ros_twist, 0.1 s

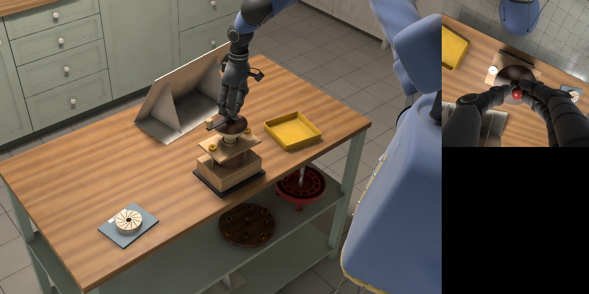R 638 -125 1124, 0 9 -100, 3 100 9, 17, tips 0 -20 177, 15 16 178, -15 22 178. Camera 24 1093 2122, 36 -67 -64, -87 -49 1

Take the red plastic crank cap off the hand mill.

twist: {linear: {x: 0.003, y: -0.001, z: 0.004}, angular: {x: 0.00, y: 0.00, z: 0.00}}
gripper: {position: 0.009}
thumb: {thumb_x: 0.000, thumb_y: 0.020, thumb_z: 0.001}
index: {index_x: 0.000, index_y: -0.022, index_z: 0.002}
middle: {middle_x: 0.000, middle_y: 0.000, middle_z: 0.000}
